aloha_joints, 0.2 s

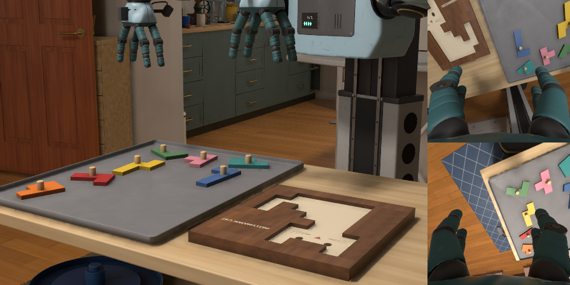R joints 99 40 -90 85 -85 97 135, 516 -215 1031, 1 -1 -100, 0 100 -1, 112, tips 19 -66 131, 19 66 131, -19 66 131, -19 -66 131. L joints 110 45 -98 94 -76 96 -42, 480 193 1070, 1 2 -100, 0 -100 -2, 112, tips 19 66 131, 19 -66 131, -19 -66 131, -19 66 131. Torso joints 684. Base. Camera 1292 1149 1188, -57 -79 -23, -81 59 -1
[1.913, 0.793, -1.703, 1.639, -1.329, 1.670, -0.728, 1.00, 0.019, 0.066, 0.131, 0.019, -0.066, 0.131, -0.019, -0.066, 0.131, -0.019, 0.066, 0.131, 1.724, 0.699, -1.575, 1.478, -1.478, 1.692, 2.354, 1.00, 0.019, -0.066, 0.131, 0.019, 0.066, 0.131, -0.019, 0.066, 0.131, -0.019, -0.066, 0.131, 0.684, 0.000, 0.000, 0.000]

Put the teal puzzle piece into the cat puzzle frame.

[1.914, 0.796, -1.703, 1.641, -1.330, 1.670, -0.729, 1.00, 0.019, 0.066, 0.131, 0.019, -0.066, 0.131, -0.019, -0.066, 0.131, -0.019, 0.066, 0.131, 1.725, 0.697, -1.575, 1.480, -1.479, 1.693, 2.357, 1.00, 0.019, -0.066, 0.131, 0.019, 0.066, 0.131, -0.019, 0.066, 0.131, -0.019, -0.066, 0.131, 0.684, 0.001, 0.000, 0.001]
